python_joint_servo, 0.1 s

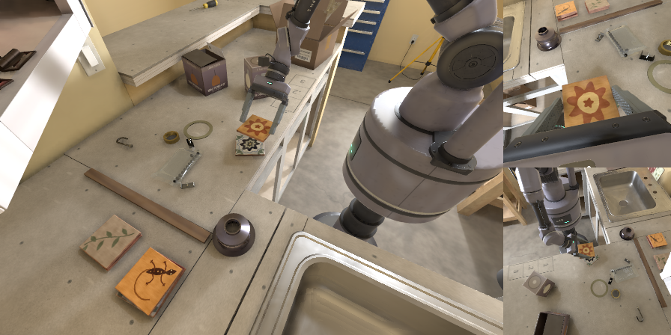R joints 5 45 112 52 53 18, 470 132 1015, 6 65 -76, 100 -8 1, 101. Torso joints 272. Camera 218 650 1472, 30 -58 -76, -88 -47 0
arm.servo_j([0.087, 0.784, 1.956, 0.900, 0.925, 0.323])
arm.gripper.move(0.101)
torso.move(0.272)

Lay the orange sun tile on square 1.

arm.servo_j([0.209, 0.806, 1.913, 0.741, 0.998, 0.299])
arm.gripper.move(0.091)
